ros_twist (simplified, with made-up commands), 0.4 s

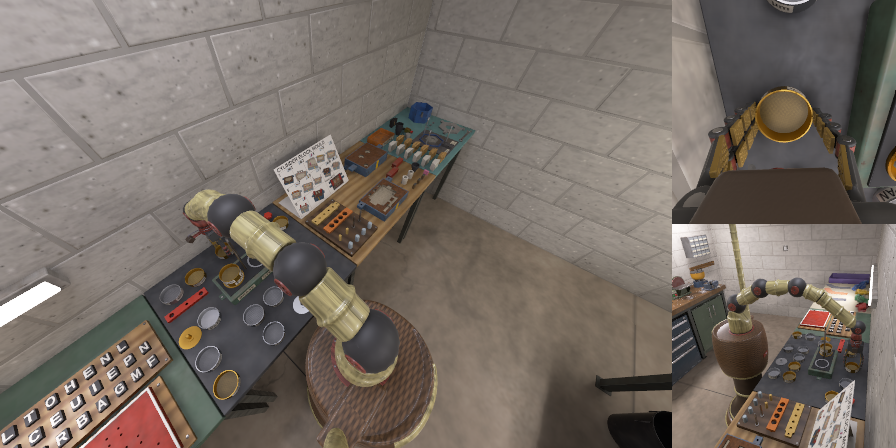R 808 42 36, -1 1 -100, -100 0 1, 79. Base. Camera 31 134 961, 39 -48 -79, -77 -64 1

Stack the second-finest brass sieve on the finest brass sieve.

twist: {linear: {x: -0.012, y: 0.008, z: 0.074}, angular: {x: 0.00, y: 0.00, z: 0.00}}
gripper: {position: 0.069}
cmd_vel: {linear: {x: 0.000, y: 0.000}, angular: {z: 0.000}}
